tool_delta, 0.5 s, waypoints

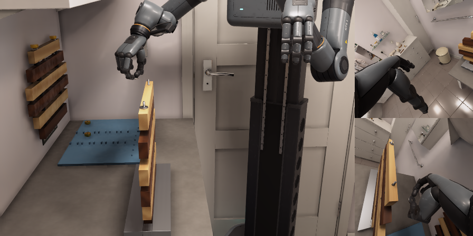R -145 284 1192, -2 100 -3, -57 -3 -82, 7, tips 17 28 108, 25 59 110, 6 45 65, -13 42 58. L 263 163 918, 0 100 0, 23 0 97, 96, tips 17 13 122, 29 -106 123, 6 -107 125, -18 -107 121. Camera 627, -1 33 94, 100 2 0

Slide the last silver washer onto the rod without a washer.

R563513481501501481493t500504498i499495498m500499501r500500500 L500500500500500500500
